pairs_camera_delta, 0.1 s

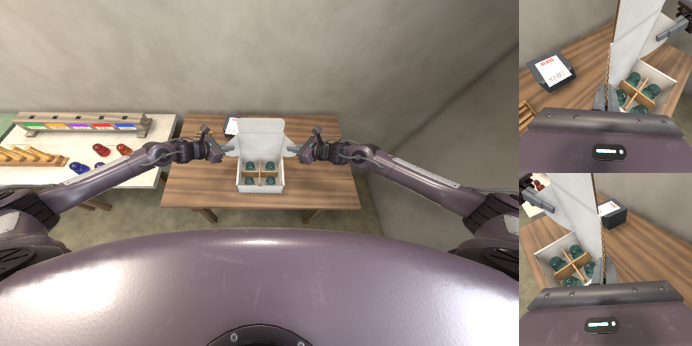R 130 -105 725, -65 -19 73, 61 -70 37, 2. L -120 -108 725, 66 -18 73, 60 71 -37, 2. Base. Head 0 62. Camera 770, 0 -47 -88

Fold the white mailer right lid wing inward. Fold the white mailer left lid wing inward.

R: position x=-5 y=+5 z=-2 rotation rx=-0.6 ry=+4.0 rz=+8.6 grip=-2 | L: position x=+5 y=+4 z=-2 rotation rx=-0.1 ry=-4.2 rz=-8.0 grip=-2 | base forward=+0 left=+0 turn_left=+0.0
